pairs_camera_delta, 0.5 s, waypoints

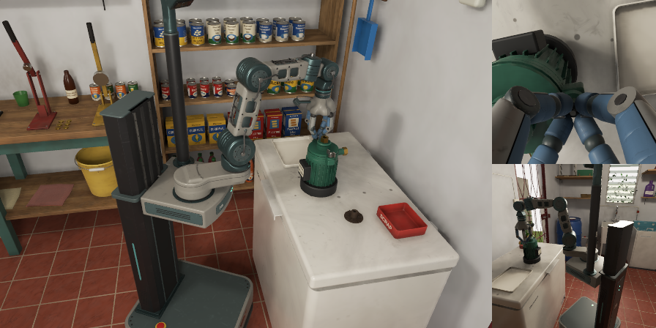R 285 -123 1499, -1 84 54, 69 -39 61, 9, tips 0 -15 158, 15 0 159, 0 13 158, -15 0 159. Base. Camera 927, 1 -84 -54

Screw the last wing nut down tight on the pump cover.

position x=+0 y=+0 z=+0 rotation rx=-0.4 ry=+42.3 rz=+27.4 grip=-9 thumb thumb_x=+0 thumb_y=+34 thumb_z=-25 index index_x=-46 index_y=+0 index_z=-42 middle middle_x=+0 middle_y=-45 middle_z=-41 ring ring_x=+47 ring_y=+0 ring_z=-42 | base forward=+0 left=+0 turn_left=+0.0
